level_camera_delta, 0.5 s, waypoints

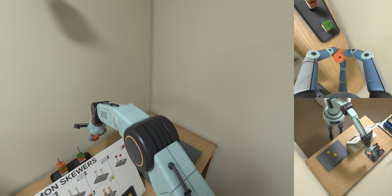R -298 538 576, -39 87 31, 19 -25 95, 26, tips 0 -26 146, 11 6 142, -22 13 146. Base. Camera 738, 0 47 88, 100 0 0

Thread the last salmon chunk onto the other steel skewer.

R408508465500504500485t500508497i500501499m508490496
